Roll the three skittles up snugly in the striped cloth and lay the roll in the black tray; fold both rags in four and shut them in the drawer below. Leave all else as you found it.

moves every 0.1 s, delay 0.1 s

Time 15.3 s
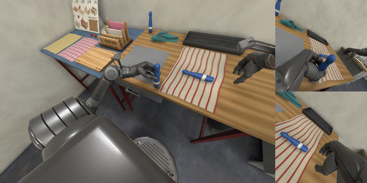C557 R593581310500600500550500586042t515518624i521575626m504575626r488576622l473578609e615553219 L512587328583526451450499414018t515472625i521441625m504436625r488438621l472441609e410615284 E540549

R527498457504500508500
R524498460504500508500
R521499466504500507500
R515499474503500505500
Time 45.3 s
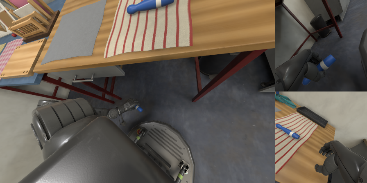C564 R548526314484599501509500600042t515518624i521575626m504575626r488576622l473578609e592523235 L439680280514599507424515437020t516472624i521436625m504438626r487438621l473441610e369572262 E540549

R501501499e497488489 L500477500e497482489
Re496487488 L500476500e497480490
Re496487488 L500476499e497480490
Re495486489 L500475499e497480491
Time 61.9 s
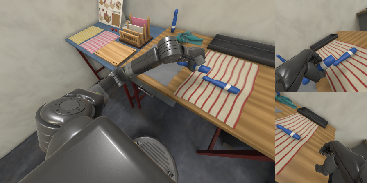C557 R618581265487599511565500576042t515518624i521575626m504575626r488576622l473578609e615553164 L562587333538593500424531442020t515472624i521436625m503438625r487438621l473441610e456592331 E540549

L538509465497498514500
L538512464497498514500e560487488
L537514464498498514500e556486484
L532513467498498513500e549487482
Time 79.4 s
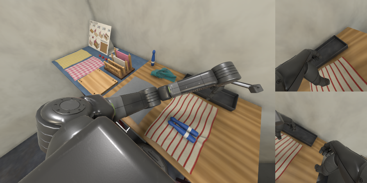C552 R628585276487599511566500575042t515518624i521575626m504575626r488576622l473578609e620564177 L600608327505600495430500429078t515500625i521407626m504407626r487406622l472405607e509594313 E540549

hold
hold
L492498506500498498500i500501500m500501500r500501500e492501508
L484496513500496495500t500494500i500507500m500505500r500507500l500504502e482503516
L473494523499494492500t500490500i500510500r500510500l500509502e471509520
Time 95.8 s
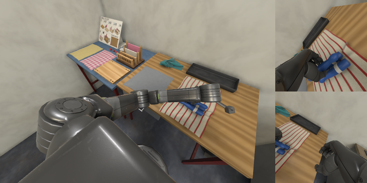C552 R629585276487599511566500575042t515518624i521575626m504575626r488576622l473578609e620564177 L583625326487598513429500429020t516474624i521439626m504438626r488438621l472443609e497602317 E540549

L499505500500499500500
L499502500
Lt500483496m500504499r500502499
hold
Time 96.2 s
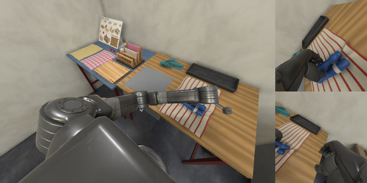C552 R629585276487599511566500575042t515518624i521575626m504575626r488576622l473578609e620564177 L583628327487598512430500428020t516474624i521439626m504438626r488438621l472443609e497603317 E540549

hold
hold
L499499500t500492498i500505499m500502499r500501500
L499500499t500501500i500501500m500501500r500501500
Li500499500m500499500r500499500l500499500
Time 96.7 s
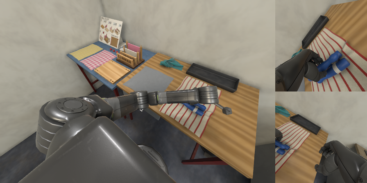C552 R629585276487599511566500575042t515518624i521575626m504575626r488576622l473578609e620564177 L583628327487598512430500428021t516474625i522438626m504437626r487438621l472443609e497603317 E540549

L498500499t500501500i500498500m500498500r500498500l500498500
hold
Ll500498500
Lt500499500i500498500m500498500r500499500l500495500
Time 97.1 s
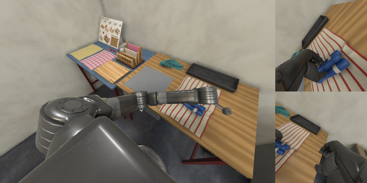C552 R629585276487599511566500575042t515518624i521575626m504575626r488576622l473578609e620564177 L583629327488598512430500429025t516476625i522436626m504436626r487436621l472442609e496603316 E540549

Lt499497499m500499499r500499500l500492500
Lt499496499r500499500l500493500
Lt499500499i499497499m500497499r500496500l500493500
Lt500501500l500495500
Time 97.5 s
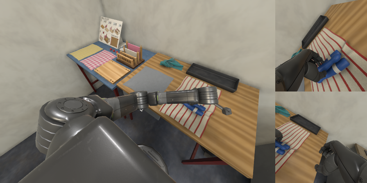C552 R629585276487599511566500575042t515518624i521575626m504575626r488576622l473578609e620564177 L583629327487598512430500429024t515473624i522435626m504435625r487435621l472434609e496603316 E540549

hold
Li500499500
hold
hold
Lt500504500i500496500m500496500r500495500l500496500
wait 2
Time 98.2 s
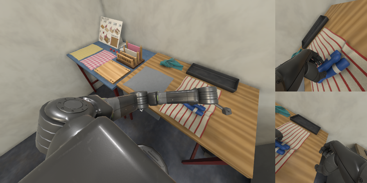C552 R629585276487599511566500575042t515518624i521575626m504575626r488576622l473578609e620564177 L583629327487598512430500428029t515475624i521431625m504431625r487431621l472429609e496603316 E540549

Lr500499500
Ll500499500
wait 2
R494503501t500501500i500499500m500499500r500496500l500496500 L499490499t500498500i500501500r500501500l500501500
R488507503t500506499i500497499m500498499 L499480499t501493499i500503500m500502500
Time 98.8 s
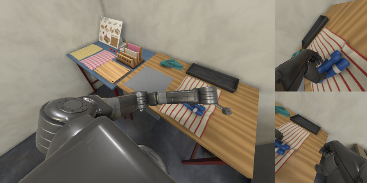C552 R629585276487599511566500575042t515518624i521575626m504575626r488576622l473578609e620564177 L583629327487598512430500428035t515478624i521428625m504428625r487427621l472425609e496603316 E540549

R480513504500500499500t500502500i500497500m500497500r500498500l500499500 L498473500500500499500t500499500i500501500m500501500
R474518506t500503500i500498500m500499500r500499500l500499500 L494473501499500498500t500502500
R469522507500499498500t500508499i500496500m500498500 L481479503497499496500i500499500e486497513
R467523507t500501500i500499500m500499500 L467486504496498494500e469500522
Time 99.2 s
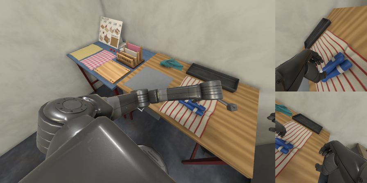C552 R621591278488599511566500575036t515522624i521572625m504573625r488573622l473574609e620566178 L582619327489599512430501428032t515477624i521429625m504429625r487428621l472426609e498601318 E540549

R467524507500499498500t500505499i500496499m500497499 L451492505495498492500e452508523
R467525507t500496501i500501500m500499500 L442496503495498492500e444514516
R467526506 L442498499495498492500
R468525506501500499500 L448501494496498493500
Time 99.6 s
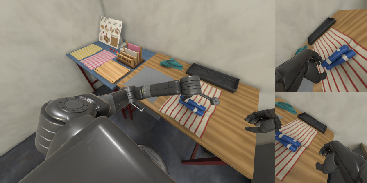C552 R609601280490599511565498576031t515525624i521570625m504571625r488572622l473574609e620571181 L564617328499600505432503426034t515478624i521429625m504429625r487428621l472426609e482603325 E540549

R468525506500500498500 L455509490496499495500
R468526506500500498500 L458516488496499496500
R468526506500500498500 L464521488497498496500
R468526506499500498500 L469522488498498496500
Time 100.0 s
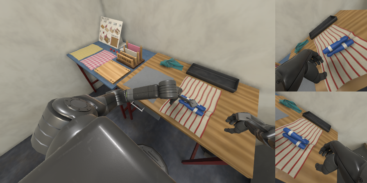C552 R598611283492599512565496576034t515522624i521571625m504571625r488572622l473574609e619578187 L548621324507600500434505425034t515478624i521429625m504429625r487428621l472426609e462609325 E540549

R468527505499500497500 L478519489
R470526505499500497500 L486513492499500499500
R473525504 L493506496
R477521504499500498500 L497502498499500500500
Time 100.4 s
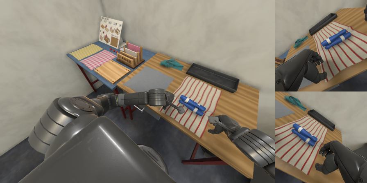C552 R586622285495599510565495576034t515522624i521571625m504571625r488572622l473574609e616586194 L540627320510599499435506424034t515478624i521429625m504429625r487428621l472426609e450613321 E540549

R483516503
R488509502
R494505501
L500499500
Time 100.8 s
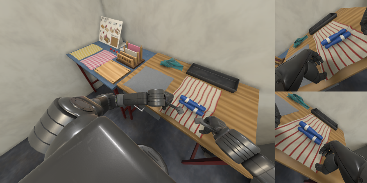C552 R580627286497599510565495576034t515522624i521571625m504571625r488572622l473574609e613592199 L540628320510599498435505424034t515478624i521429625m504429625r487428621l472426609e449613320 E540549

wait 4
L500500500
L501500500
hold
hold
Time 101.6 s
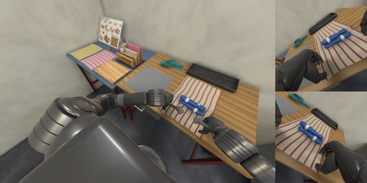C552 R580628286497599510565495576034t515522624i521571625m504571625r488572622l473574609e613592200 L540628320510599498435505424034t515478624i521429625m504429625r487428621l472426609e449613320 E540549

hold
E498500
E482502
E452506
E418510
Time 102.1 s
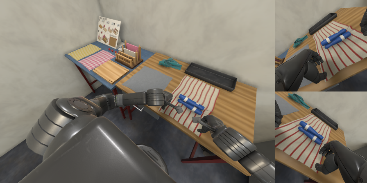C552 R578628289496599509562495578034t515522624i521571625m504571625r488572622l473574609e614592204 L537628322510599499438505422034t515478624i521429625m504429625r487428621l472426609e446613319 E538550

E391514
E381515
E389514
E415510
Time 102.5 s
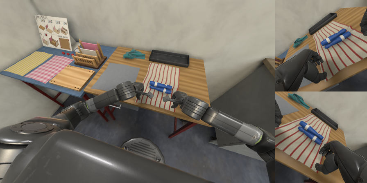C556 R545626318493599507524495597034t515522624i521571625m504571625r488572622l473574609e614591256 L495627330510599503477505403034t515478624i521429625m504429625r487428621l472426609e413612289 E513553

hold
hold
hold
hold
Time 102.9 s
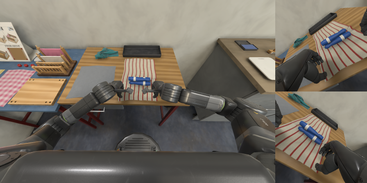C557 R524626327491599505501495600034t515522624i521571625m504571625r488572622l473574609e605590282 L472626327509599505499505400034t515478624i521429625m504429625r487428621l472426609e402611269 E500554

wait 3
R500501499t500501500r500497500l500498500 L500502499r500502500l500502500
R500504498t500506499i500498500m500499500 L500504498t500496500i500502500m500501500
R500508498t500502500m500498500 L500508498t500499500i500501500m500502500
R500511497t500504499m500499500 L500511497t500498500i500501500m500501500r500501500
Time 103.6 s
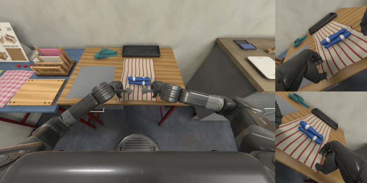C557 R524627327491599505500495600032t515524624i521571625m504571625r488570622l473572609e605590282 L471627327509599505500505400033t515477624i521430625m504429625r487429621l472428609e402611268 E500554

R501513497t500508498i500496499m500497499 L500514497t500493499i500504500m500502500
R501514497t500499500i500499500m500499500 L500514497t500499500i500501500m501500500e496501493
R501513497i500501500 L501513497t500495499i500503499m500502499
R500512497i500502501 L500511498t500504501i500498500m500499500
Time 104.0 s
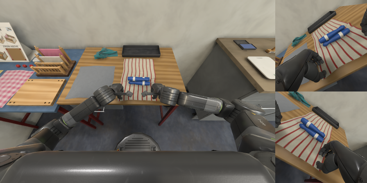C557 R524632326491599505500495600023t515530623i521568625m504568625r488569622l473572609e605592280 L472632326509599505500505400025t515472624i521433625m504431625r487430621l472428609e401612265 E500554

R500509498e502497501 L500508498t500503501
R500505499e502493505 L500505499m500499501
Re502493504 L500502499
Lt500502500
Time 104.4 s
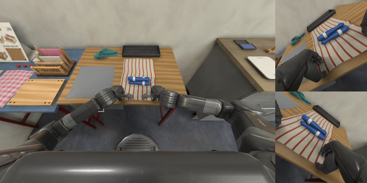C557 R524635325491599505500495600029t515525624i521570626m504569625r488569622l473572609e606592280 L472635326509599505500505400029t515474624i521431625m504430625r487430621l472428609e400613264 E500554

R500501500t499499500
Lt500503500
Rt499499501 Lt500503501
R500500501t500503501i500494500m500495500r500494500l500495500 Lt500498501i500504500m500505500r500505500l500505500
R500500502 L500501501
R500501503t500505500i500494500m500495500r500494500l500495500 L500502503t500496500i500504500m500506500r500505500l500505500
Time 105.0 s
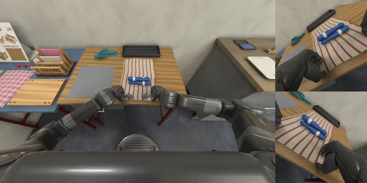C557 R524635326491599505500495600028t515525625i521568626m504568625r488568622l472571609e606591280 L472635326509599505500505400027t515474624i521432625m504431626r487431621l472429609e400613264 E500554

R500501504t500506499i500494499m500495500r500494500l500495500 L500502504t500495500i500504500m500506500r500505500l500505500
R500501505t500506499i500494499m500495500r500494500l500495500 L500502505t500495500i500504500m500506500r500505500l500505500
R500500505i500494500m500495500r500494500l500495500 L500502505t500496500i500504500m500506500r500505500l500505500
R499500505t499504500m499495500r500494500l500495500 L500502504t500495500i500504500m500506500r500505500l500505500
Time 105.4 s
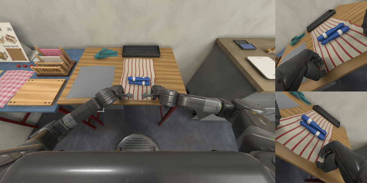C557 R524635327491599505500495600015t516531624i521560625m504561625r488560622l472564609e606591281 L472635327509599505500505400017t515470625i521437625m504439626r487438621l472436609e400613265 E500554

R499500504i500496500m499496500r500494500l500495500 L499502504t500495500i500504500m500506500r500505500l500505500
R500500504t500503500i500494500m500496500r500494500l500495500 L499501504t500495500i500505500m500506500r500505500l500505500
R500500504t500504500m500496500r500494499l500494500 L499501504t500494499i500505500m500506499r500505500l500505500
R500500504t500504500i500494499m500496500r500494499l500494500 L500501504t499494500i500505500m500506500r500505500l500505500
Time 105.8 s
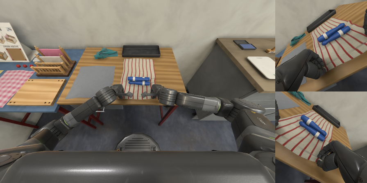C557 R524636328491599505500495600005t515534624i521555626m504555625r488552622l472557609e605591281 L472635328509599505500505400006t516465625i521442625m504447626r487444622l472442609e401613265 E500554

R500499504t500504500i500494498m500496500l501494500 L500501504i500505500m500505500r500505500l501505500
R500499503t500505500m500496501l501495500 Lt500495500i500505500r500505500l501505500
Rt500506500m500496501 Lt500493499i500506499r500504500
Rt500507499m500497500 Lt500492499i500506498
